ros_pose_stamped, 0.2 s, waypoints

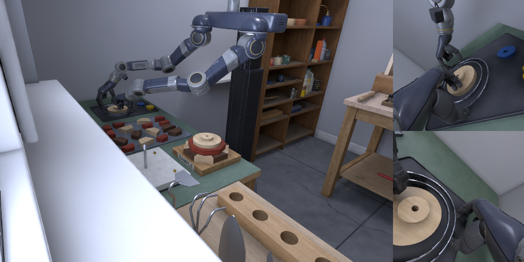R 609 -399 18, 0 0 -100, 99 13 0, 45, tips 13 17 124, 23 77 125, 6 77 125, -10 40 66, -21 39 60. L 560 -228 28, 8 -28 -96, -27 92 -29, 48, tips 15 -14 124, 24 -77 125, 7 -77 125, -10 -40 66, -22 -39 60. Base. Camera 960 1101 533, -50 -75 -42, -84 54 4
right_pose: {position: {x: 0.6094, y: -0.3990, z: 0.0183}, orientation: {x: 0.658, y: 0.753, z: 0.000, w: 0.001}}
right_gripper: {position: 0.0450}
right_thumb: {thumb_x: 0.0131, thumb_y: 0.0168, thumb_z: 0.1240}
right_index: {index_x: 0.0233, index_y: 0.0768, index_z: 0.1252}
right_middle: {middle_x: 0.0059, middle_y: 0.0766, middle_z: 0.1250}
right_ring: {ring_x: -0.0101, ring_y: 0.0398, ring_z: 0.0659}
right_little: {little_x: -0.0214, little_y: 0.0394, little_z: 0.0598}
left_pose: {position: {x: 0.5603, y: -0.2285, z: 0.0283}, orientation: {x: -0.139, y: 0.979, z: -0.147, w: 0.019}}
left_gripper: {position: 0.0478}
left_thumb: {thumb_x: 0.0152, thumb_y: -0.0142, thumb_z: 0.1242}
left_index: {index_x: 0.0237, index_y: -0.0770, index_z: 0.1252}
left_middle: {middle_x: 0.0065, middle_y: -0.0769, middle_z: 0.1250}
left_ring: {ring_x: -0.0101, ring_y: -0.0401, ring_z: 0.0664}
left_little: {little_x: -0.0216, little_y: -0.0391, little_z: 0.0597}
base: {forward: 0.0000, left: 0.0000, turn_left: 0.000}

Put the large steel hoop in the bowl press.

right_pose: {position: {x: 0.6080, y: -0.3925, z: 0.0172}, orientation: {x: 0.657, y: 0.754, z: 0.001, w: -0.001}}
right_gripper: {position: 0.0453}
right_thumb: {thumb_x: 0.0153, thumb_y: 0.0164, thumb_z: 0.1242}
right_index: {index_x: 0.0236, index_y: 0.0768, index_z: 0.1252}
right_middle: {middle_x: 0.0059, middle_y: 0.0768, middle_z: 0.1250}
right_ring: {ring_x: -0.0102, ring_y: 0.0399, ring_z: 0.0655}
right_little: {little_x: -0.0211, little_y: 0.0394, little_z: 0.0599}
left_pose: {position: {x: 0.5609, y: -0.2333, z: 0.0267}, orientation: {x: -0.139, y: 0.979, z: -0.148, w: 0.019}}
left_gripper: {position: 0.0364}
left_thumb: {thumb_x: 0.0153, thumb_y: -0.0168, thumb_z: 0.1242}
left_index: {index_x: 0.0237, index_y: -0.0771, index_z: 0.1252}
left_middle: {middle_x: 0.0068, middle_y: -0.0768, middle_z: 0.1250}
left_ring: {ring_x: -0.0101, ring_y: -0.0409, ring_z: 0.0659}
left_little: {little_x: -0.0211, little_y: -0.0391, little_z: 0.0604}
